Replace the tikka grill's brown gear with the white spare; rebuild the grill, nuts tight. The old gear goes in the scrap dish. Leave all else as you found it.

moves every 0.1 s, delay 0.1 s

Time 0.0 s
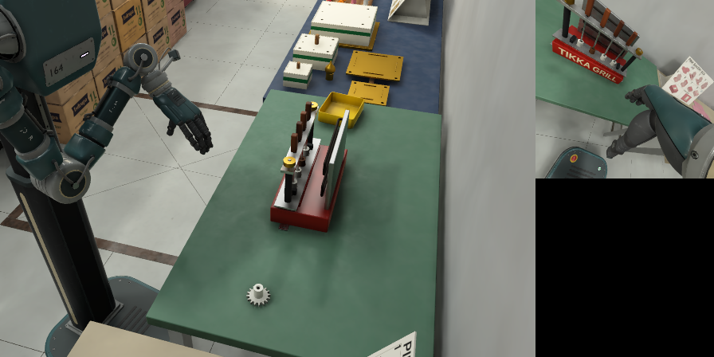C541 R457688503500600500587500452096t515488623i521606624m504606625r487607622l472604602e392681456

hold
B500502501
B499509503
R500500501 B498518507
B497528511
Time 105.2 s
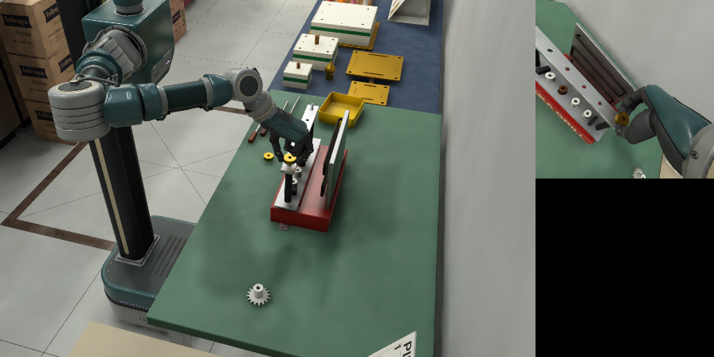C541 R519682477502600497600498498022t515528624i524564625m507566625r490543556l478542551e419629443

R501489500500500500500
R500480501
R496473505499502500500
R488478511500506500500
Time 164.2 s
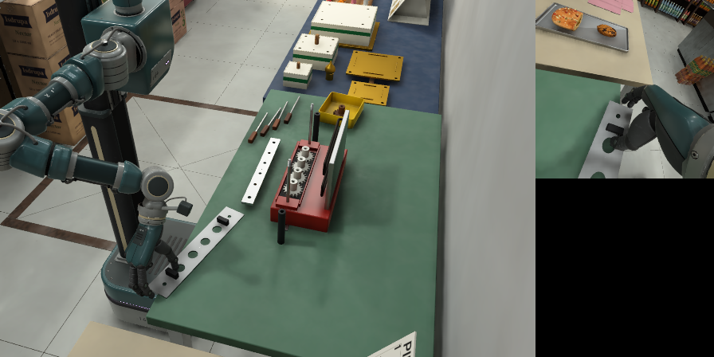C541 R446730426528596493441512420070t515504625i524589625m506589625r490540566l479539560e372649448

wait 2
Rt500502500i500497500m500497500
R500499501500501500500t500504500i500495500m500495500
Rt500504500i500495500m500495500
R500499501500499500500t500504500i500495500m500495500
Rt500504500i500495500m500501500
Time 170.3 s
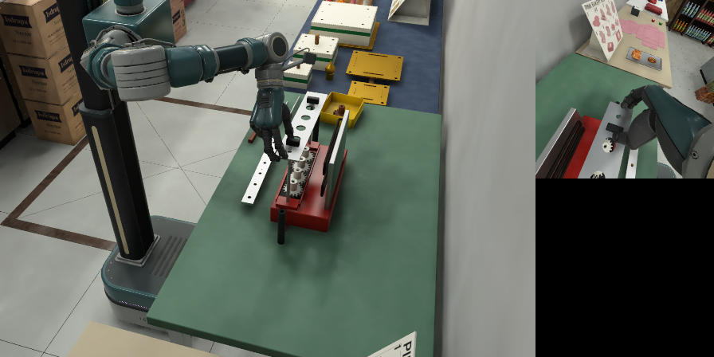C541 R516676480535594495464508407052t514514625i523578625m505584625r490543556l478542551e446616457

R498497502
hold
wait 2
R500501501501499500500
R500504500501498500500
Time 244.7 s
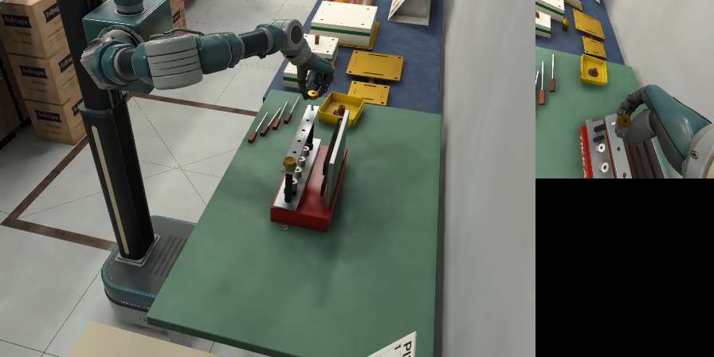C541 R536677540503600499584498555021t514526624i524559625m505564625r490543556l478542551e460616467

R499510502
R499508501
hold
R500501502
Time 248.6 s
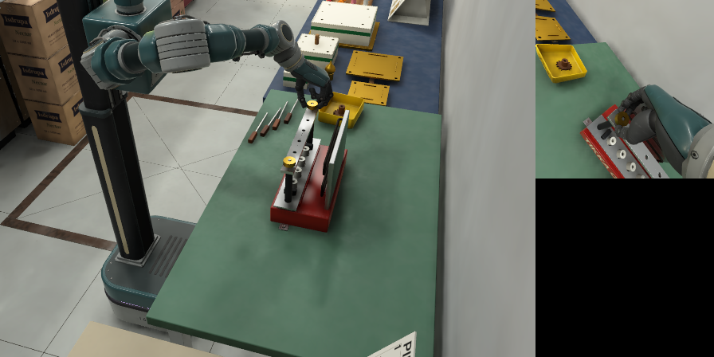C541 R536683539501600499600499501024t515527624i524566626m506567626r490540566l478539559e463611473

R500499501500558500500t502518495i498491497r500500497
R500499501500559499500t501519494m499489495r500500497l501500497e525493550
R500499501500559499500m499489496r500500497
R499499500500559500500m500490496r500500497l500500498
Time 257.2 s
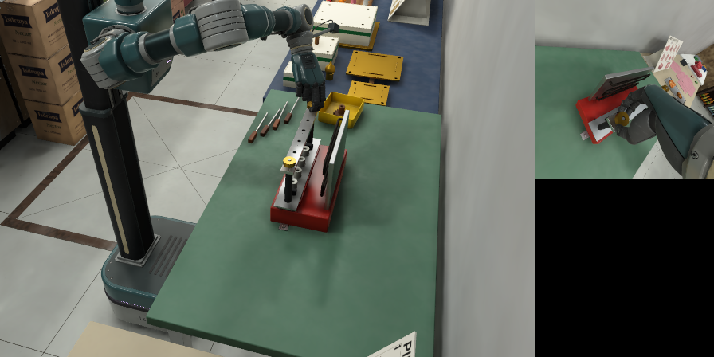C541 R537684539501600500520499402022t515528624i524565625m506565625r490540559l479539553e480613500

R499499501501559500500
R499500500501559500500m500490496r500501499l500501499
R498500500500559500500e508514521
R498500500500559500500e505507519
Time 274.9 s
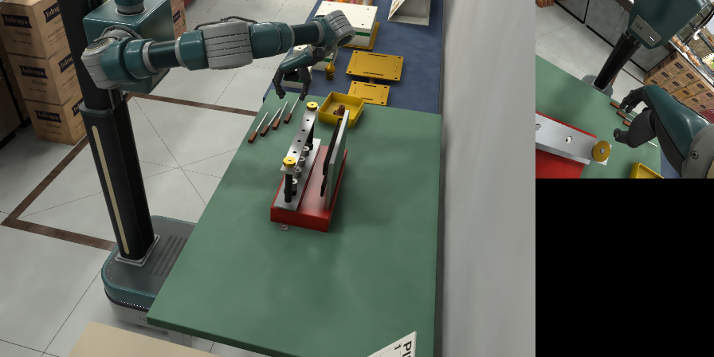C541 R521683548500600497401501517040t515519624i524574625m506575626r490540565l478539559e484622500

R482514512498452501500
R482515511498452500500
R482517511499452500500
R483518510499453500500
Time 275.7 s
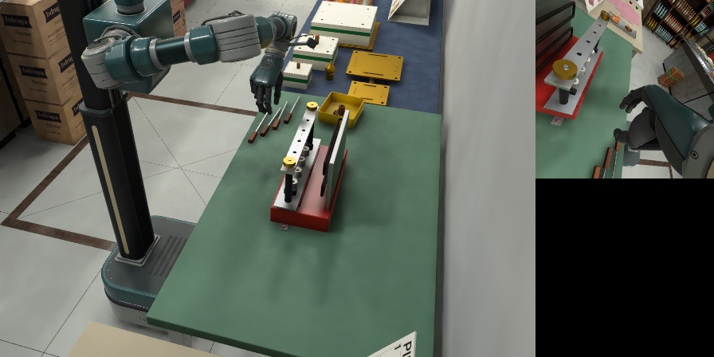C541 R508697555506600497459499409040t515519624i524574625m506575626r490540566l479539559e488624510

R484523509500453499500
R484524509500452499500
R485525508501452499500
R485525508501453499500
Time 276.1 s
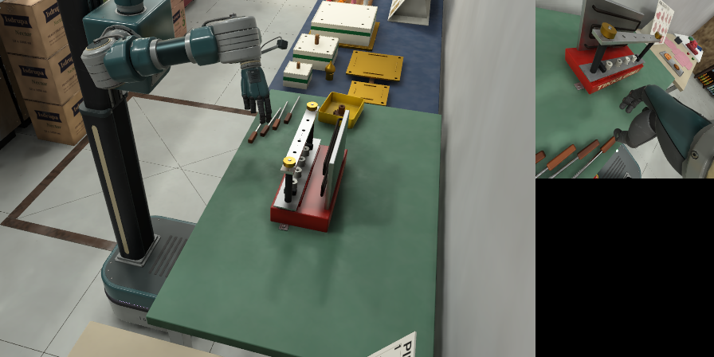C541 R502707559508600502527499404040t515519624i524574625m506575626r490540566l479539559e488625510

R486525508501453498500
R486524508501454498500e499506485
R487523508501457499500e499522474
R489518506501466499500e498530470
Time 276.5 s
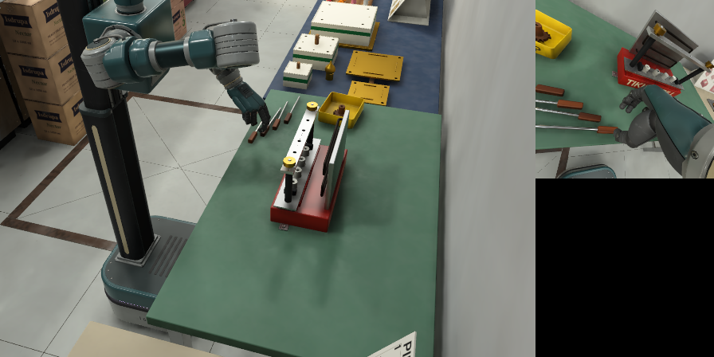C541 R496719563506600508585499448040t515519624i524574625m506575626r490540566l479539559e488630504

R493512504501477499500e497525473
R496506503501488499500e497515486
hold
R500500501500500500500
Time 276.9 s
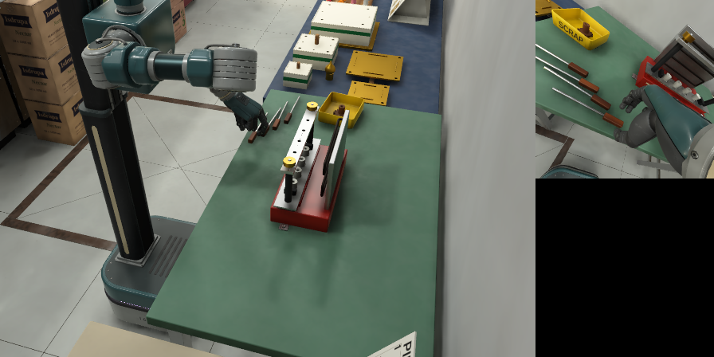C541 R494722564505599510595499468040t515519624i524574625m506575626r490540566l479539559e487637497

R500499501
R500501501t500502500i500497500m500497500
R500508501500501500500t500504500i500495500m500494500e501514496
R501516501t500504500e500528495
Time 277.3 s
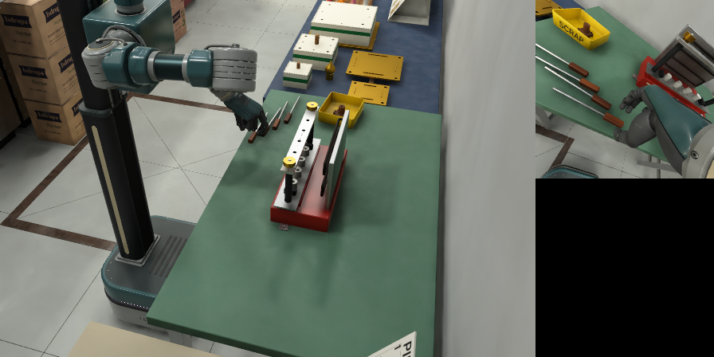C541 R494723564504599510595499467036t515521624i524571625m506572626r490540566l479539559e487639496

R501519501t500504500i500495500m500494500e500527496
R500516501t500503500i500495500m500494500
R500508501t500503500i500495500m500494500
Rt500504500i500495500m500494500
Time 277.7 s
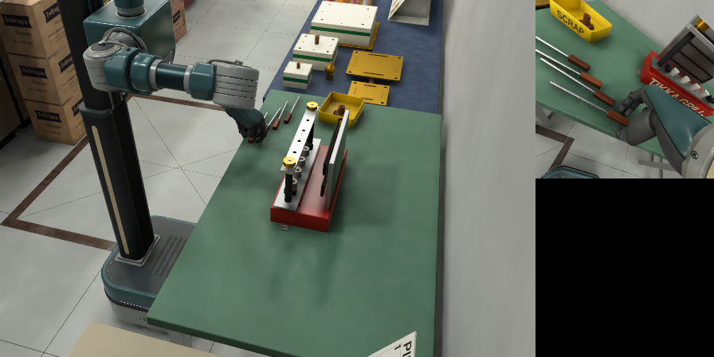C541 R494729564504599510594499467026t515525624i524566625m506565626r490540566l479539559e487646495

Rt500504500i500495500m500495500
Rt500504500i500495500m500495500
Rt500504500i500495500m500495500
Rt500504500i500495500m500495500
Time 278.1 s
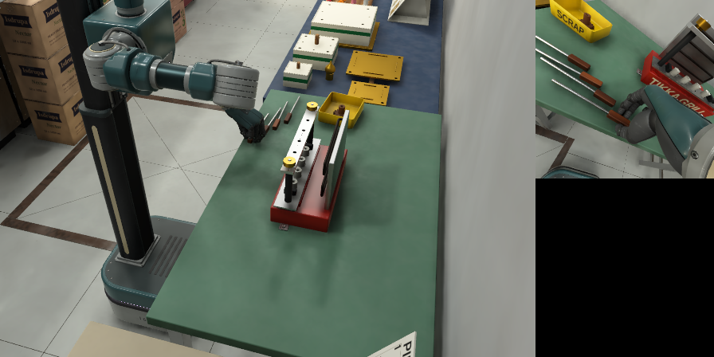C541 R495729564505599510594499467015t515529624i524560625m506559625r490540566l479539559e487647496

Rt500502500i500495500m500495500
R499500502500501500500i499499499m500499499
Rt501507498i499498498m500498498r500500499l500500499
Rt501512497i499497499m500497498r500500497l501500497
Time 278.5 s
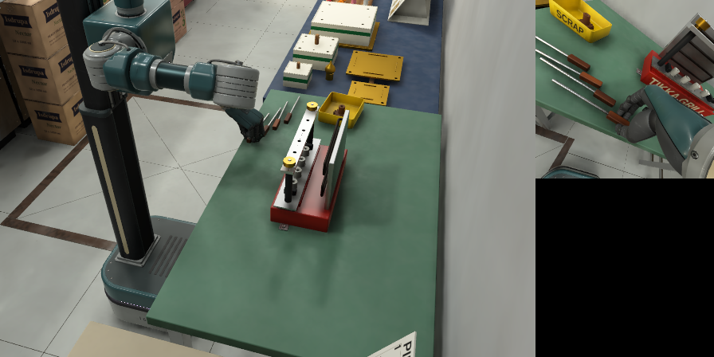C541 R495729564505599510594499466013t515529625i524557625m506556625r490540566l478539559e487647496

R500496500497499501500t501513497i499495499m500495498
R500487500493499502500i499494498r500500497
R500476500486500504500i499493498m499493497r500500497l500500498
R499467500479500507500l500500498
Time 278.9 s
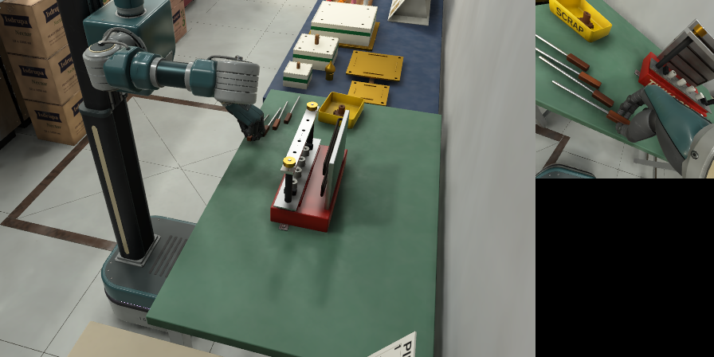C541 R494726563502600504594499467011t515531624i524557625m507557625r490540562l479539556e487644497

R498463500474500509500r500500497l500501498
R498462499472500510500e504484530
R498462497472500511500m500494498r500501497l500501498e505505522
R497463495472501511500e503496526
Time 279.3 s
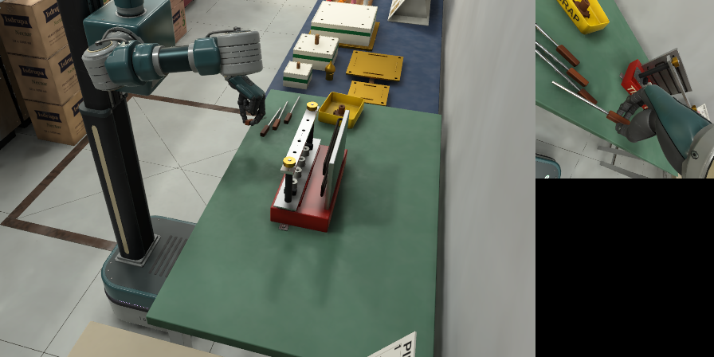C541 R493711561490594467594499467011t515531625i524557626m506556625r491540559l479540554e489633510

R497459493471500510500e496466535
R498452491472499509500t501512496m500494497r499501499l500501498e486442537
R502447484475500508500e477434527
R509448474480500507500e474442508
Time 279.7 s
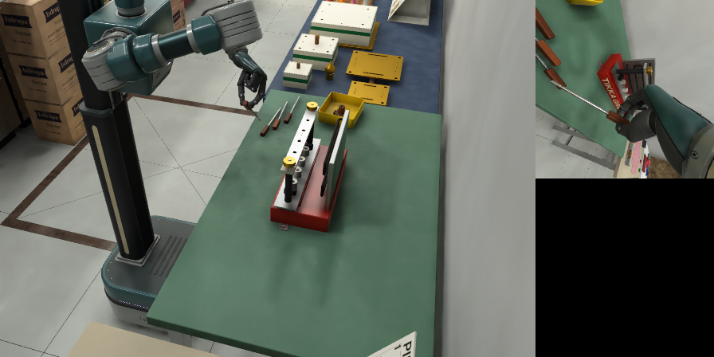C541 R492691556478571434595499468010t515531624i524557626m506556626r490541557l478541552e488622522

R516450465485500506500r500501499e475455489
R519452461487499505500e475462481
R520454459487499504500e475467481
R519455459487499503500e476472481
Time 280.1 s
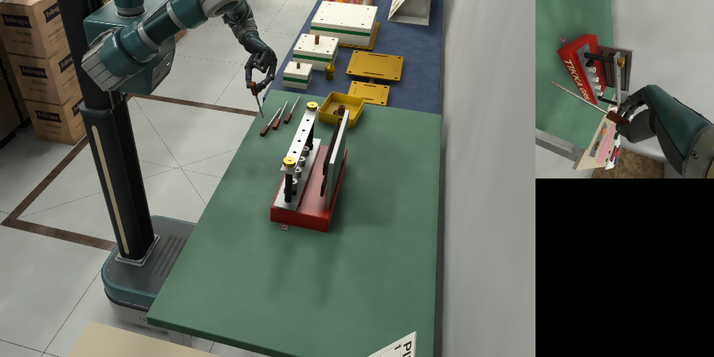C541 R500668539473551418595500468010t515531624i524557626m507556625r490542556l478542551e474597519

R520458458487499504500e478478479
R522463455486498504500
R524469451486498504500
R526476447487499504500
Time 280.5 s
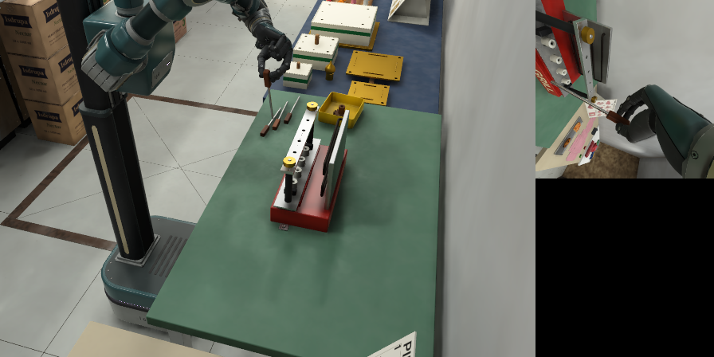C541 R508653522472535411595499470010t515531624i524557626m507556625r490542556l478542551e467591512

R526482446487499504500
R526488446487498504500
R522495454489498503500
R514503470493499502500
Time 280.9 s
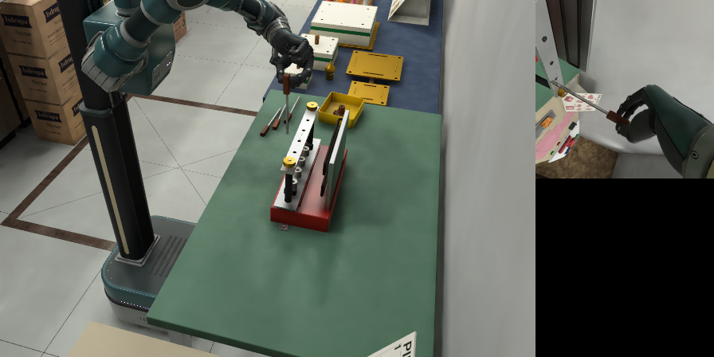C541 R519645499471517406595500470010t515531624i524557626m507556625r490542556l478542551e463589503

R507508486496499501500
R503506496
hold
hold
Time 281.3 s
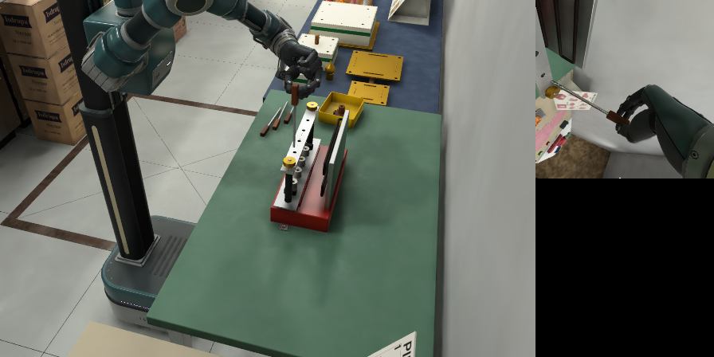C541 R522647492471512405596500471010t515531624i524557626m507556625r490542556l478542551e464591501

R500502502500499500500
R502505502501499501500
R503508501
R502509501501500501500
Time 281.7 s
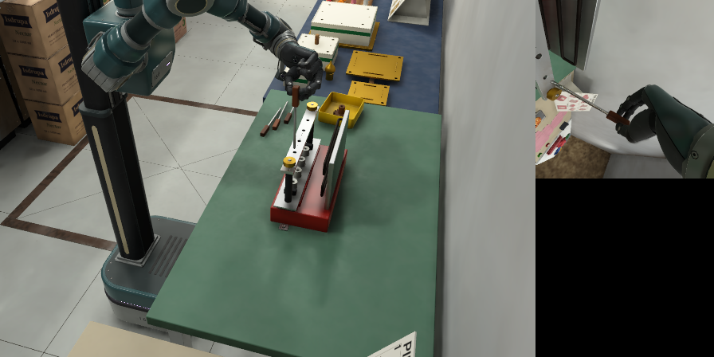C541 R523648493472512405596501472010t515531624i524557626m507556625r490542556l478542551e464592501

R501510501
R499509502
R499505502
hold
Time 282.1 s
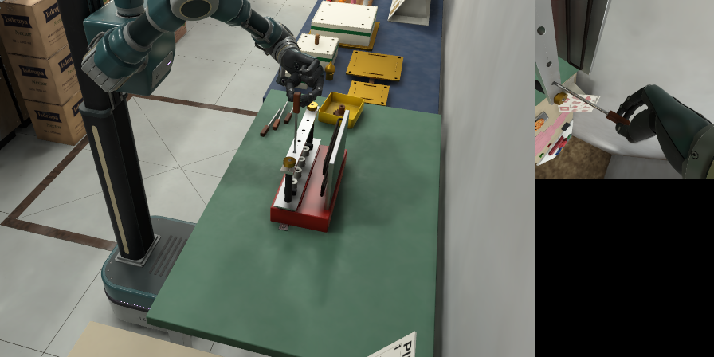C541 R523652492472513405596501472010t515531624i524557626m507556625r490542556l478542551e466594501

hold
R499511501
R499523500500501501500
R500534500
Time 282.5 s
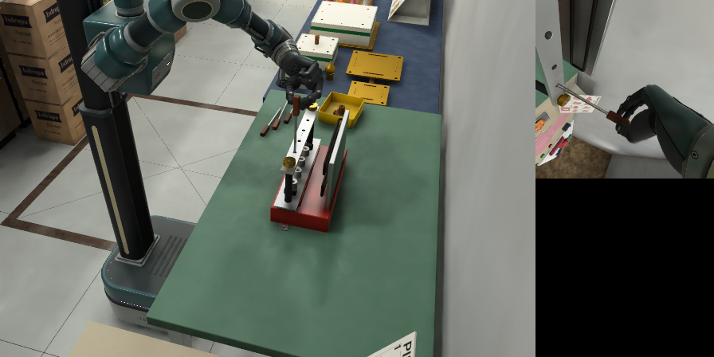C541 R523655492472513405596502472010t515531624i524557626m507556625r490542556l478542551e467595501

R500538501
R499536501
R498529501
R498522501t502512497r500501500
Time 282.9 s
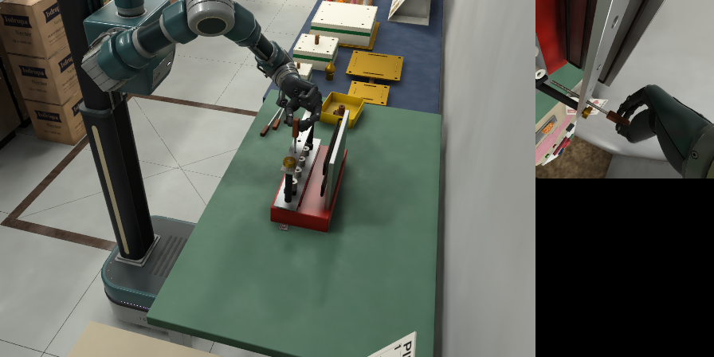C541 R524670492471513405596502471010t515531624i524557626m507556625r490542556l478542551e474603502

R499518502
R499516502
R499515501
R499509501
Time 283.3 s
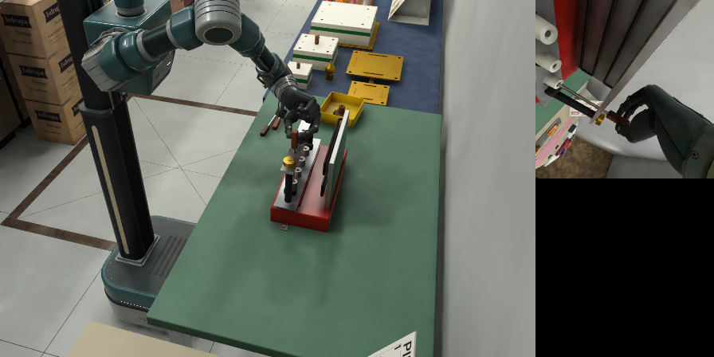C541 R523678492471513405596502471011t515531624i524557626m507556625r490543556l478542551e478608503

hold
hold
hold
R499500501500500499500t501509498i499496499m499496498
Rt500503499i500499499m500499499
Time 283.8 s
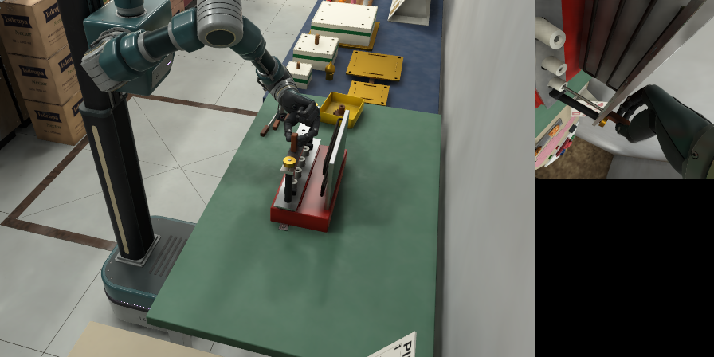C541 R523680492471513405596502471011t515531624i524557626m506556625r490543556l478542551e479610503

Rt500499500i500501500m500501500
R499500501500500501500i500501500m500501500
Rt501498500i500502500m500502500
R500499504t501498500i500503500m500503500
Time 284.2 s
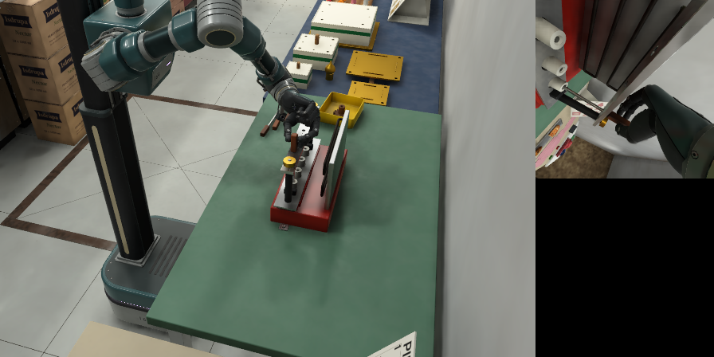C541 R523680492471513405596502471014t515529624i524558626m506557626r490543556l478542551e479610503

R503495514t500495500i500507500m500507500r500499501l500499501
R504492527502501499500t500492500i500512500m500512500r500498504
R496495541510501496500t500495500i499509500l501498505
R484502550519502493500t500499500r500499507l501499504
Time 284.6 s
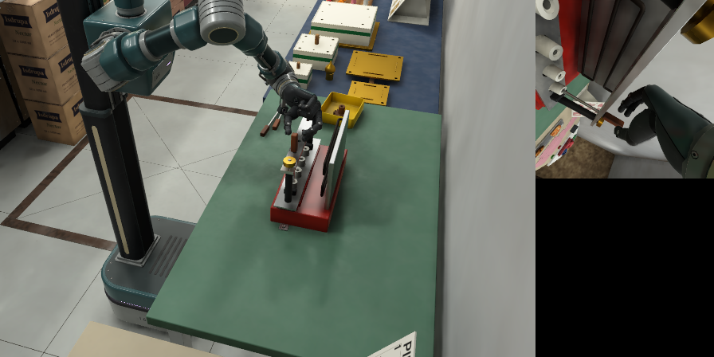C541 R524678499470516406595502470030t515523625i524567626m506567625r490541559l478541552e480610506

R475508552525502491500l501498504
R473511550527502490500r500500504l500500504
R473514549528502489500r500500502
R475516549528502489500r500500502l500500502e499499499
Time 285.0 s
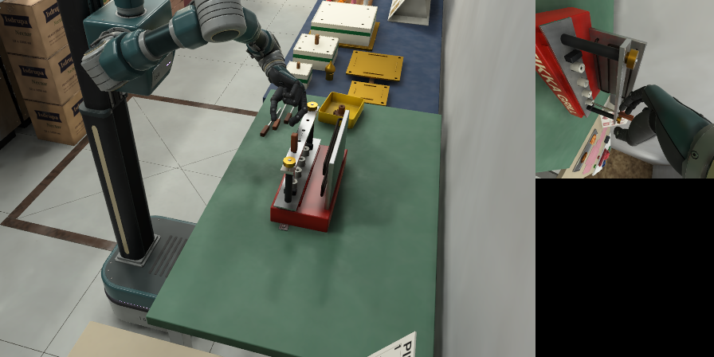C541 R515683521473551418595500469033t515523625i523570626m506571625r490541565l479539558e480609506

R478520548528503489500e501500501
R481523547528503490500
R485528545528502490500
R488532543528502490500
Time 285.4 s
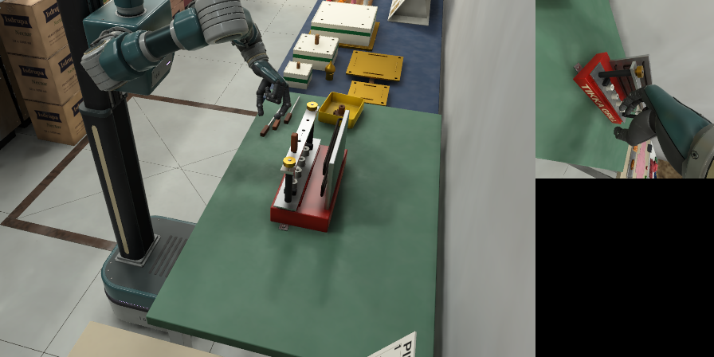C541 R507693542482582446594499466032t515523625i523570626m506571625r490540566l479539559e480611506

R491536542528502489500e513536491
R493538540528502489500
R495539538527502490500
R496537536526501491500
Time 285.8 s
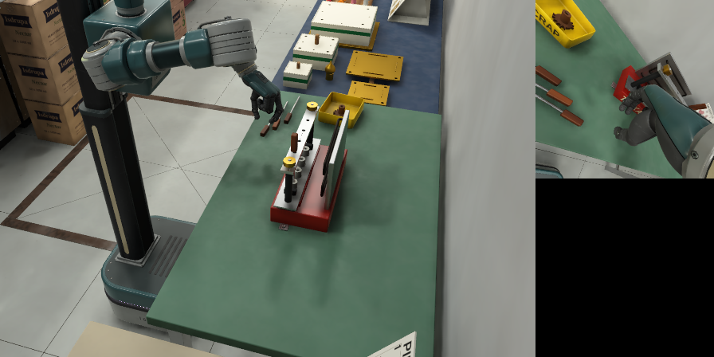C541 R504709560495598483593498463032t515523625i523570626m506571625r490540566l479539559e485624503

R496530529520501492500
R497520520514501494500
R498510511507501497500
R499503504503500499500
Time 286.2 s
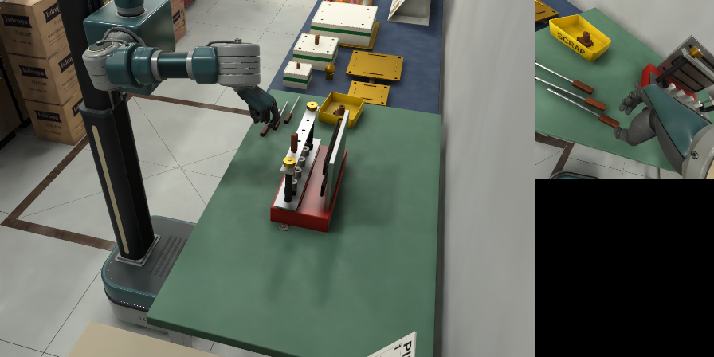C541 R504721572505599510592499461032t515523625i523570626m506571625r490540566l479539559e489638503

hold
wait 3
R500500500
hold
R500500500
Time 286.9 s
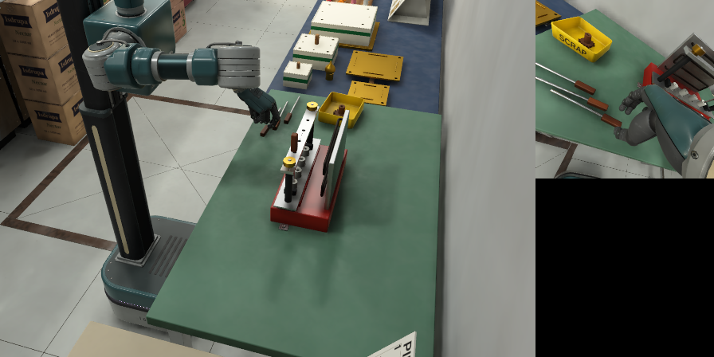C541 R504721572505599510592499462032t515523625i523570626m506571625r490540566l479539559e489638503

hold
hold
R499510502t500506500i500494500m500495500
R499519504499500499500
R499522504t500505500i500494500m500495500
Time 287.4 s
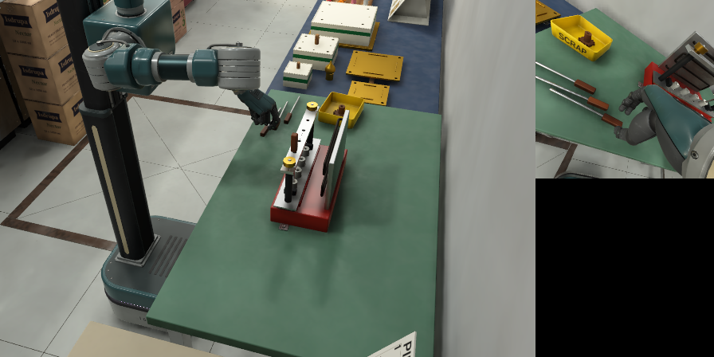C541 R504724572505599510592499461027t515526625i523567626m506568626r490540566l479539559e489639503

R499518504t500505500i500494500m500495500
R499511502t500504500i500494500m500495500
Rt500504500i500493500m500495500
Rt500505500i500493500m500495500
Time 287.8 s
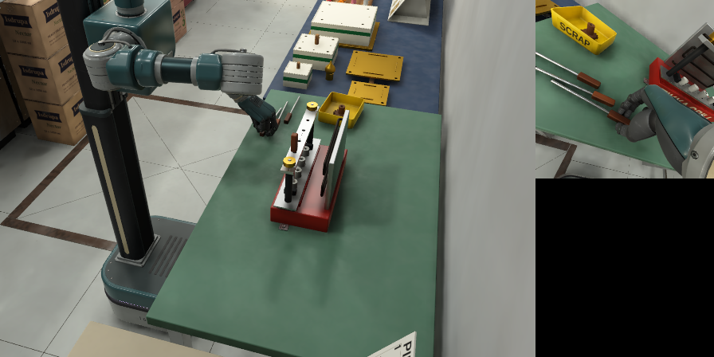C541 R504729573506599510592498461015t515531625i524560626m506562625r490540566l479539559e490644506

Rt499500500i500498499m500495500
Rm500495500
Rt500507498i499494498m500499499
R499499501499500501500t501513497i499493499m500499499r500500498l500501498
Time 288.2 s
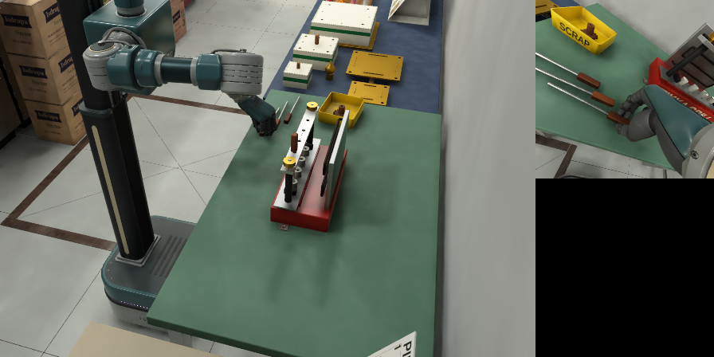C541 R504729573506599509592498461013t515530625i524558626m506558626r490540566l479539559e490644506

R498492500495500503500t502516495i499492498m500497498r500500497l501500497
R498482498490500504500l501501497
R498472496484500506500t502513496i498492497m499494497r500500497l501501498e501487508
R498466494478500509500r500500497l500500498e502496509
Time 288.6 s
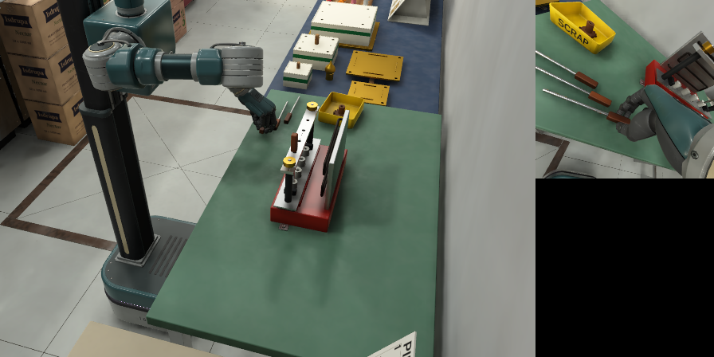C541 R503725572502600500592498462010t515533624i525557626m507559625r490540563l479540556e490641508

R496464492475500511500l500500498e502502515
R495464492473500512500m500495498r500500497l500500498e503504517
R495463490473500512500e502496521
R495463489473501511500t503513496r500501497l500501498e499471528
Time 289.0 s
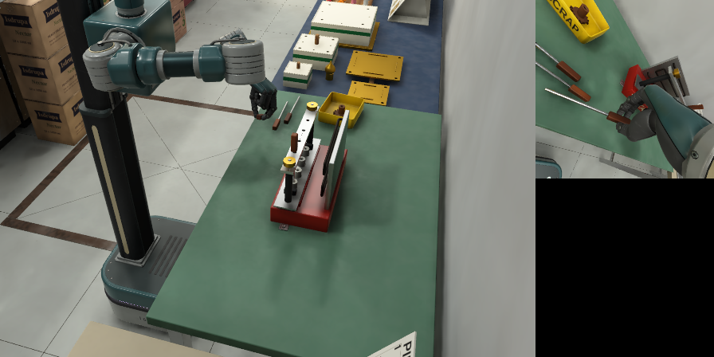C541 R501709567486592465592499462010t514533624i524557626m506559625r490540560l479540554e491641514

R494459486474500510500e491444533
R494453483475500510500e483434531
R500450477478499509500r499501498l500501499e478438519
R508450472481499507500e476447507
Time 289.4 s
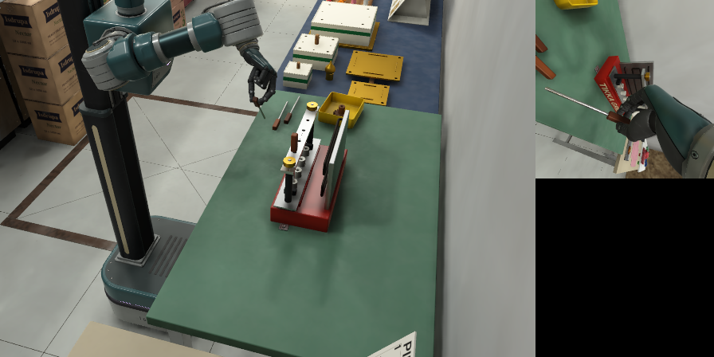C541 R499688557473568432593499462010t515533624i524557626m507559625r490541557l478541552e485615527

R514451468484499506500e476455497
R517451467486498505500e477462492
R518452466487498505500e478467489
R518454465487497505500e479473488
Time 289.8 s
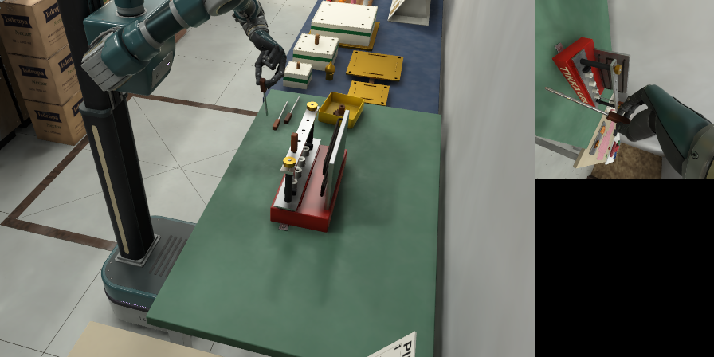C541 R505669545470552420593499464010t515533624i524557626m507559625r490542556l478542551e478602526

R520458462486497504500
R521462458486497504500
R523469454486498505500e492493477
R525476451486498505500e493495481
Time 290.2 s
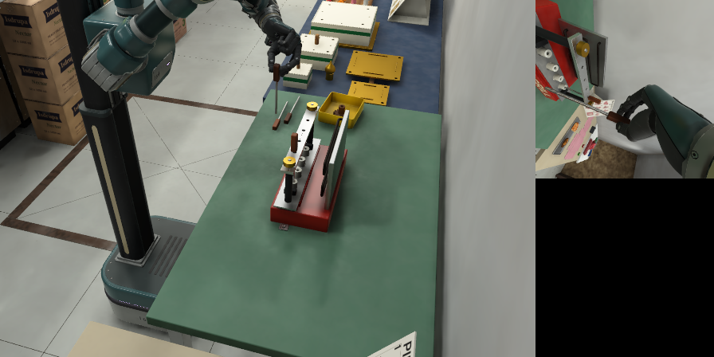C541 R514651528470533411595499468010t515533624i524557626m507559625r490542556l478542551e470592519

R526484450486497505500e493496486
R524489454487497504500
R516499467491498502500
R509507482495498501500
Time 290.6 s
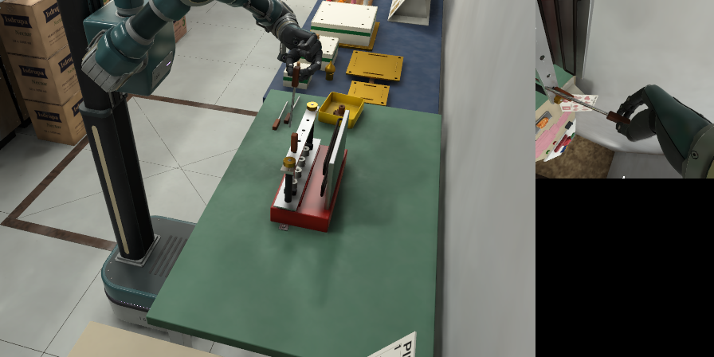C541 R524644507470514405595499470010t515533624i524557626m507559625r490542556l478542551e467591512

R504507494
hold
hold
hold
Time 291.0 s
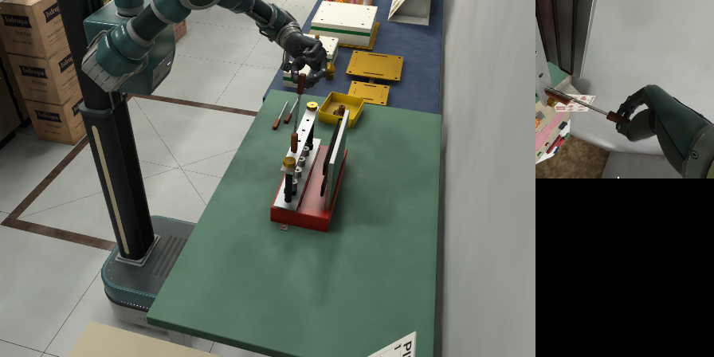C541 R526647504472511405596499472010t515533624i524557626m507559625r490542556l478542551e468592511

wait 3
R498499502
hold
R499499502
hold
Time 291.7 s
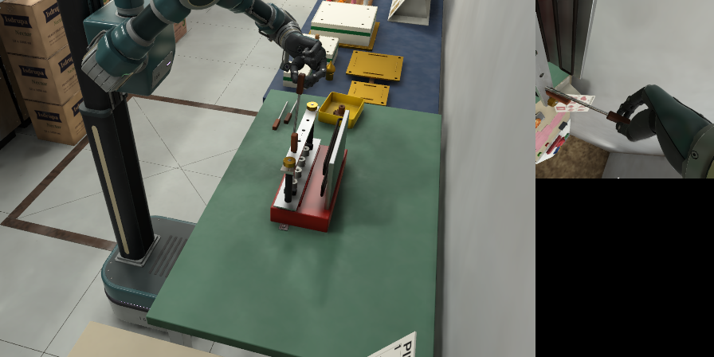C541 R526646504472511405596499472010t515533624i524557626m507559625r490542556l478542551e468592511

hold
R500502502500500498500
R500504502500500495500
R501504501501500494500
R501503501501500495500
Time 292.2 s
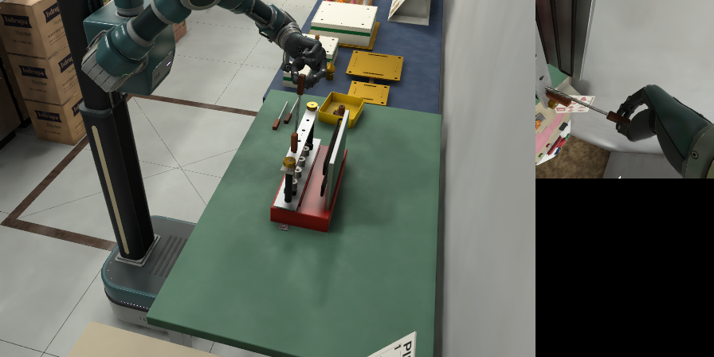C541 R526647504472513405596496472010t515533624i524557626m507559625r490542556l478542551e469592511

hold
hold
hold
R499503501t504513496r500501499
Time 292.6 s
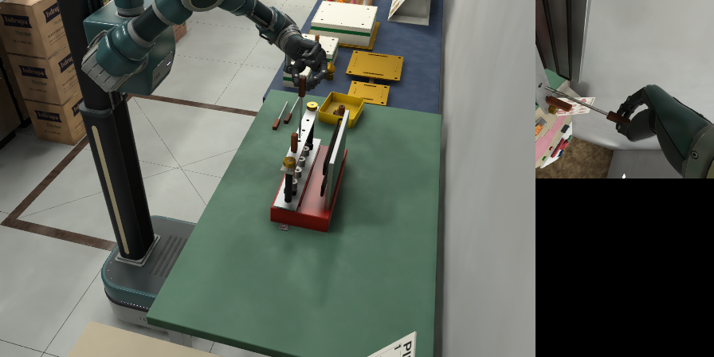C541 R527648504473515405596492472010t515533624i524557626m507559625r490542556l478542551e469593511

R498507501500499499500
R499510501
R499509501
hold
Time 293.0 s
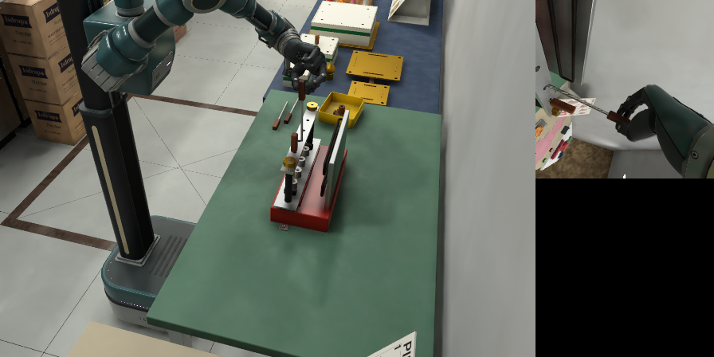C541 R526651504474515405596491472010t515533624i524557626m507558625r490543556l478542551e470594511

R499504501500500501500
hold
hold
R499497501
R499490501500500500500
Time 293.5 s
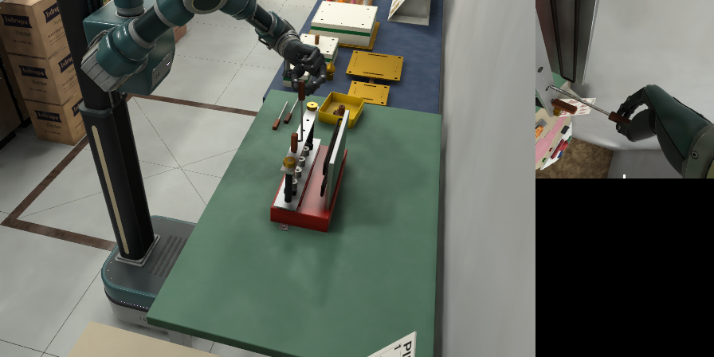C541 R526652504474514405596491472010t515533624i524557626m507558625r490543556l478542551e470594511

R499486501
R498485501
hold
R499496501
